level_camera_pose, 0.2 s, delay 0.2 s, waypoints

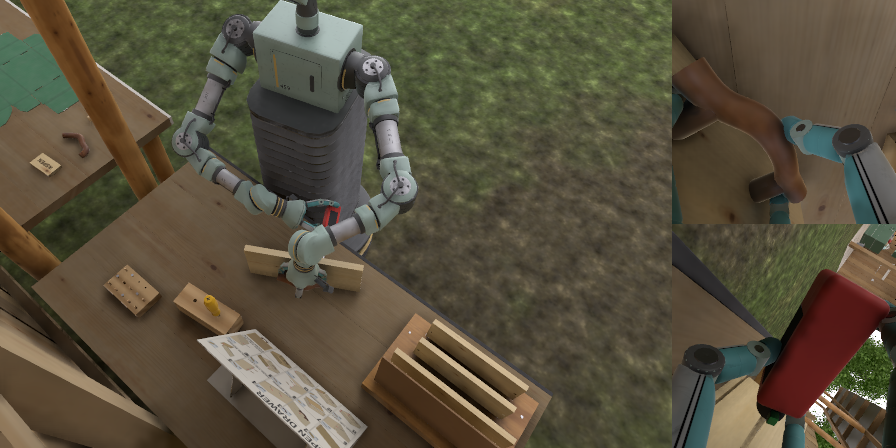R -5 1315 791, 89 43 -12, 42 -90 -10, 78, tips 0 -9 144, 59 40 149, -45 40 151. L -79 1299 566, -12 99 -4, -13 -5 -99, 83, tips 0 4 144, 60 -34 147, -63 -42 147. Base. Camera 2141, 2 86 52, 100 -2 0
R499829448589543488542410490078t500500500i500500500m500500500 L480825391488599496487495401083t500500500i500500500m500500500 B500500500

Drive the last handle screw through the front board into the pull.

R498828447590543488542410491063t500533473i478477503m517470499 L480825392489599497488496401068t500471477i470516502m528525504 B500501500
